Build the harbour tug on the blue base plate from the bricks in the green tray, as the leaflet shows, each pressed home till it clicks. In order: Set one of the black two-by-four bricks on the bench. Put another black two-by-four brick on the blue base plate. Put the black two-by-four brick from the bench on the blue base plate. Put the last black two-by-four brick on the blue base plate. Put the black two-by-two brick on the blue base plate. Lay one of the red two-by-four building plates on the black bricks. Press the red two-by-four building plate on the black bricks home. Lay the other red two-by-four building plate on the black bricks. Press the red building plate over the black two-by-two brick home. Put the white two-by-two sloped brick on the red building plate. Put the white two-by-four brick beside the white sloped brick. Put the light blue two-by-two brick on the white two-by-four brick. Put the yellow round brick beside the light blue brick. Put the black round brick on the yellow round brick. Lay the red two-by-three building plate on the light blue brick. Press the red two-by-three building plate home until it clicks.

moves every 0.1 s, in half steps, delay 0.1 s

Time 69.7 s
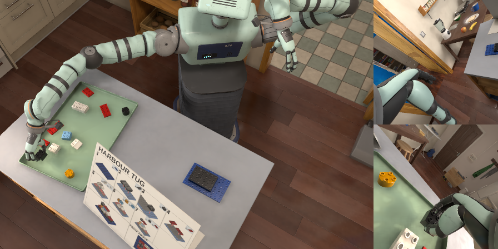C559 R360788388499600500453500412027t513520604i518559605m503560605e408744473 L583717443500600500448500586080t513510603i518411604m503410605e640693487

R585468522
R600486525500500498500
R606496526
R606498526
R605496524e507472523
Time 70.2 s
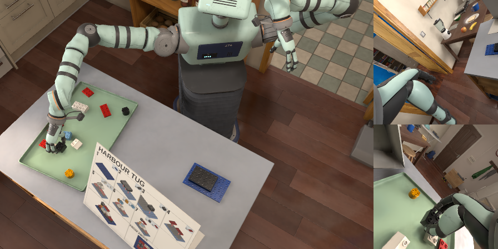C559 R383782393499600499452499412027t513520604i518559605m503560605e408727486 L583717443500600500448500586080t513510603i518411604m503410605e639693487

R603496524
R604496526502502498500
R605498524
R607496518
R606496512
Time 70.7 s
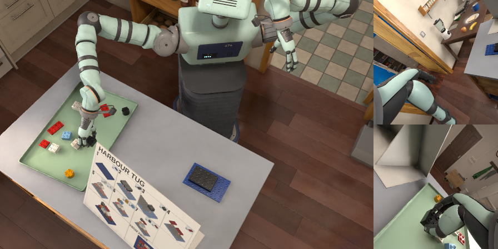C559 R411782399499600500451499413027t513520604i518559605m503560605e410719491 L583717443500600500448500586080t513510603i518411604m503410605e639693487

R606498498
R603498484
R599496470
R596496463
R598496460
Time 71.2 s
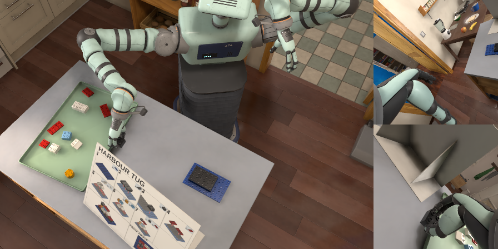C559 R440782397500600500451500413027t513520604i518559605m503560605e407734479 L583717443500600500448500586080t513510603i518411604m503410605e639693487

R600496460
R598496460
R598496460
R596496461
R596496461498502500500
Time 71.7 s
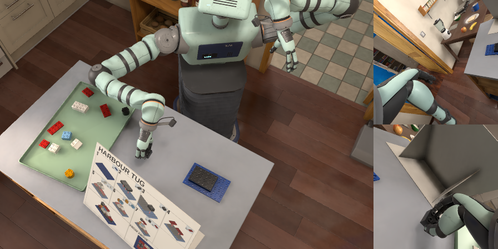C559 R466782385500600501451501413027t513520604i518559605m503560605e420752452 L583717443500600500448500586080t513510603i518411604m503410605e639693487

R596496461
R596498461
R596498463
R594496463
R594496461
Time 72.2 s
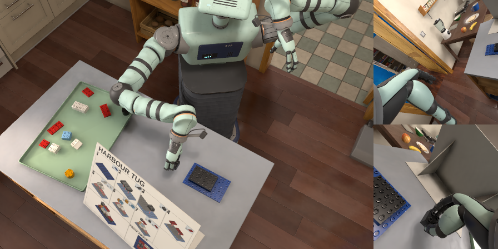C559 R493782374499600501450500413027t513520604i518559605m503560605e442754433 L583717443500600500448500586080t513510603i518411604m503410605e639693487

R594498461
R592498461
R586498464
R577500469
R565504472498500498500
